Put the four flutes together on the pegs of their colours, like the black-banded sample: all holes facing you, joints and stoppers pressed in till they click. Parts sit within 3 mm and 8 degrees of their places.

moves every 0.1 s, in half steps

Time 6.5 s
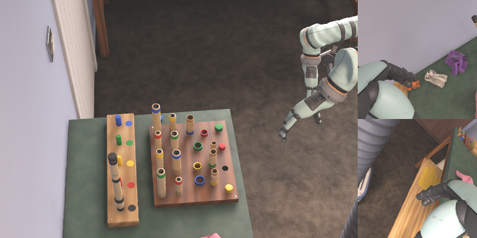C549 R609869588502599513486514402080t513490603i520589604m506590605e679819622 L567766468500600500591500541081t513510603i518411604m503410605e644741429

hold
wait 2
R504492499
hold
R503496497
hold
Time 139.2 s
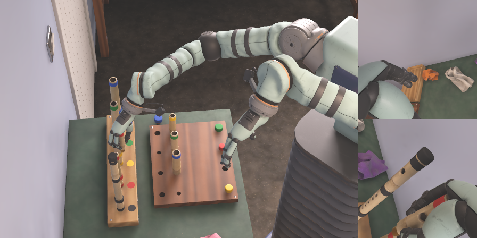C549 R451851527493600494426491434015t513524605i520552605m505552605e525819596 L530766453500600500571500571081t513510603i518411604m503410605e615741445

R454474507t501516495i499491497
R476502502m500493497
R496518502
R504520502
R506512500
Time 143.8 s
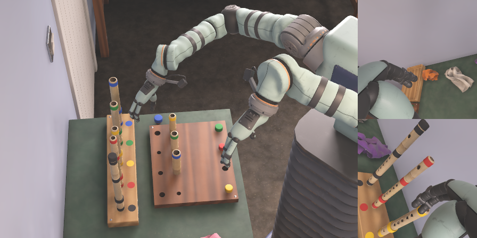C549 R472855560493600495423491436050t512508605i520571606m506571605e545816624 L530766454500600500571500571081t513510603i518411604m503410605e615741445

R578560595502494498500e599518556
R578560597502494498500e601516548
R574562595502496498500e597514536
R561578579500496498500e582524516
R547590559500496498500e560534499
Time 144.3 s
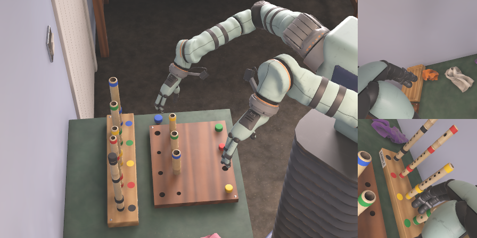C549 R490875583494600494427492433050t512508605i520571606m506571605e571821635 L530765454500600500571500571081t513510603i518411604m503410605e615741445

R529582531e534536487
R510562510e512532484
R502532500502500500500
hold
hold
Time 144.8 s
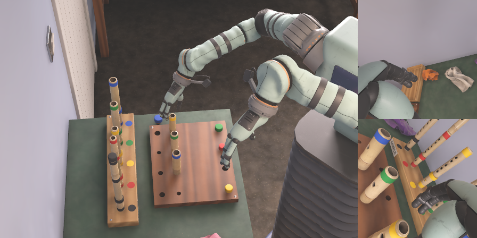C549 R492887586495600495427493432050t512508605i520571606m506571605e576828632 L529766453500600500571500571081t513510603i518411604m503410605e615741445

hold
R504522502t501504500i500498500m500497500
R504550502t501506500i500496500m500495500
R502572502t500506500i500496500m500495500
R502580500t500505500i500495500m500495500
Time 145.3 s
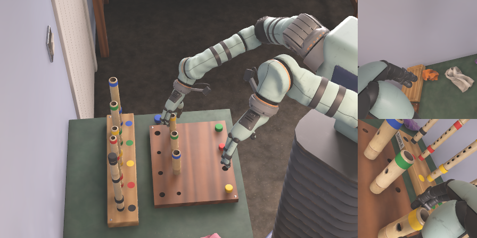C549 R492899586495600495427493432041t513513605i520567606m506566605e576833628 L530766453500600500571500571081t513510603i518411604m503410605e615741445

R502564498t500504500i500495500m500495500
R502540498t500504500i500495500m500495500
R504518500t500504500i500494500m500495500
Rt500504500i500494500m500495500
Rt500504500i500494500m500495500
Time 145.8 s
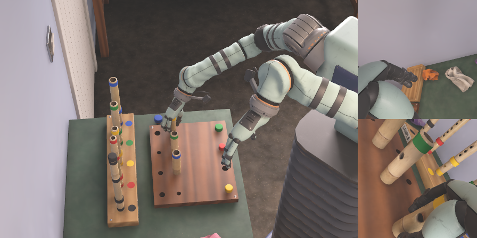C549 R493907586494600495427492432027t513519605i520559606m506559605e575838624 L530766453500600500571500571081t513510603i518411604m503410605e615741445

Rt500504500i500494500m500495500
Rt500505500i500494500m500495500
Rt500505500i500494500m500495500
Rt500501499i500498499m500499499
Rt500507498i499496498m500497498
Rt501513496i499494497m499495497
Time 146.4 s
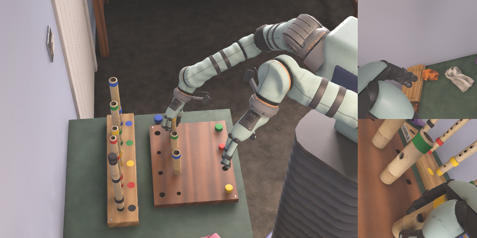C549 R492907586494600495427492432019t513522604i520554605m506555605e575838624 L530766453500600500571500571081t513510603i518411604m503410605e615741445

R502496502t501515496i499492498m499493498
R502474502i499492498
R498446498m500493498e500480518
R482420484t501514496e484472520
R465404471e460466517
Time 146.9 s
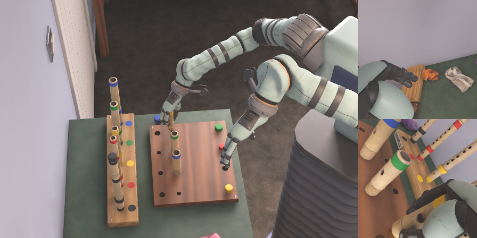C549 R489894584495600495427493432017t513523604i520553605m505554605e574834627 L530766454500600500571500571081t513510603i518411604m503410605e615741445

R449404457e440466505
R437408449e428470493
R433412447
R433412447
R433410447
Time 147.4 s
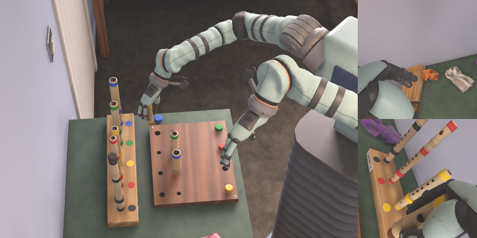C549 R471870570495600495427493432017t513523604i520553605m505554605e555824626 L529766453500600500571500571081t513510603i518411604m503410605e615741445

R435410447
R437410449
R437410449
R437412447
R437418449
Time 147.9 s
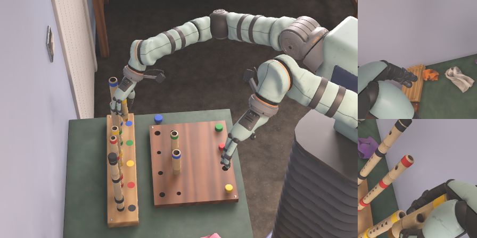C549 R453847556495600495427493432017t513523604i520553605m505554605e534813615 L530766453500600500571500571081t513510603i518411604m503410605e615741445

R449444459
R465476471
R484504486
R498520498
R504520502
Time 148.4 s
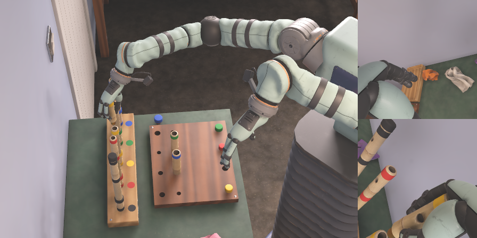C549 R445846550495600495427493432017t513523604i520553605m505554605e526811606 L529766453500600500571500571081t513510603i518411604m503410605e615741445

R506514500
hold
hold
hold
hold
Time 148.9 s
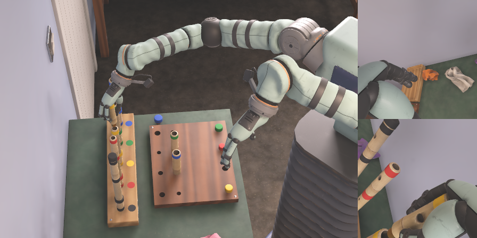C549 R445847550495600495427493432017t513523604i520553605m505554605e527812605 L529766453500600500571500571081t513510603i518411604m503410605e615741445

hold
R504496502
hold
R504496502
hold
hold
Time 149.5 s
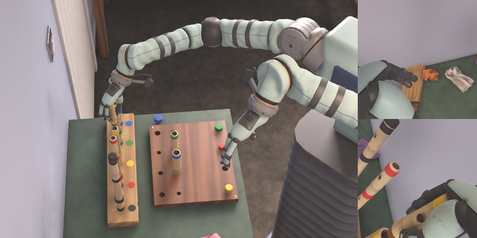C549 R446847551495600495427493432017t513523604i520553605m505554605e527812606 L530766453500600500571500571081t513510603i518411604m503410605e615741445

R506502500498506502500
R508506500498510506500
R508508500
R506510500e504516494
R504514500
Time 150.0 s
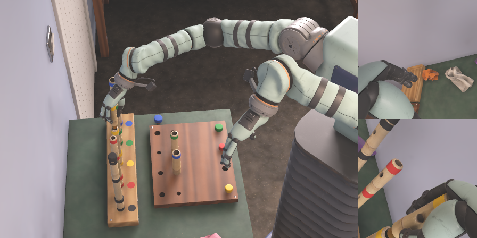C549 R446850550492600495424490435017t513523604i520553605m505554605e529815607 L530766453500600500571500571081t513510603i518411604m503410605e615741445

R502516500
R502520500
R504520500
R502522502
R500522504
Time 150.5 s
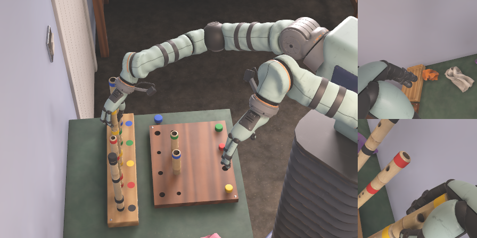C549 R446855550491599494424490435017t513523604i520553605m505554605e529818605 L530766453500600500571500571081t513510603i518411604m503410605e615741445

R500524504
R498520504i498491497
R502510502i499492498
R504498500
R504496500
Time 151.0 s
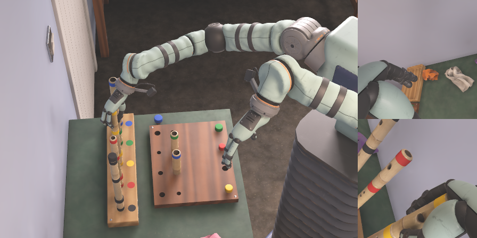C549 R446855550492599494424490435017t513523604i521553606m505554605e529818605 L530766453500600500571500571081t513510603i518411604m503410605e615741445

hold
hold
hold
Rt501511497i498494498m500495498
R504496500t500504499i499498499m500498499
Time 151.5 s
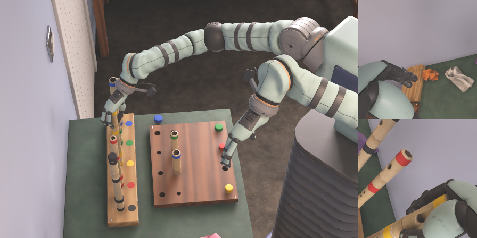C549 R446855550492600495424490435017t513523604i521553606m505554605e530818606 L530766453500600500571500571081t513510603i518411604m503410605e615741445

Rt500499500i500501500m500501500
Rt500499500m500501500
R502496500t500498500i500502500m500502500
R504494500t500498500i500502500m500502500
R504490500t500495500i500507500m500505500
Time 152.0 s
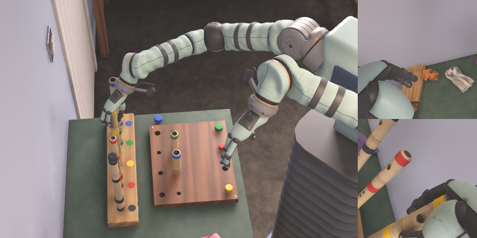C549 R446855550492600495424490435023t512520604i520555606m505557605e529817606 L529766453500600500571500571081t513510603i518411604m503410605e615741445

R504482500t500490500i500512500m500510500
R502460500t500486500i500516500m500515500
R504434500t500490500
R506402502i499506499
R518390504m500502500
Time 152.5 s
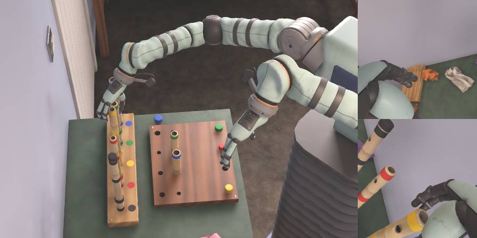C549 R446841551492600495424490435052t512507604i520572606m505572605e528810608 L529766453500600500571500571081t513510603i518411604m503410605e615741445

R556438515
R597502526500498498500e557498571
R617540534500496496500e573524571
R617558536e581536562
R611570532502498496500e585544552
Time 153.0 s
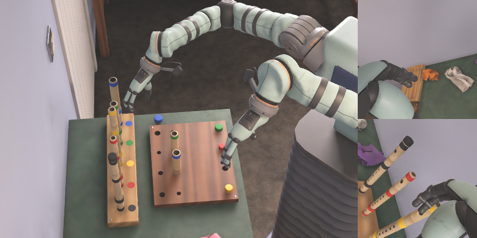C549 R467840556493600495425491434053t512506604i520572605m505572605e543810625 L530766453500600500571500571081t513510603i518411604m503410605e615741445

R605578528502496496500
R592592524
R576606521502498496500
R554614515502498496500
R534614509e550562481
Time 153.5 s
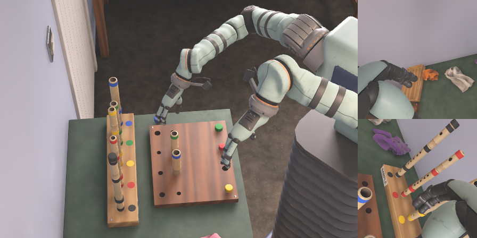C549 R492868563495600496427494432053t512506604i520572605m505572605e564824631 L530766453500600500571500571081t513510603i518411604m503410605e615741445

R518594504500498498500e532552475
R510566500
R504532500
hold
R504496500
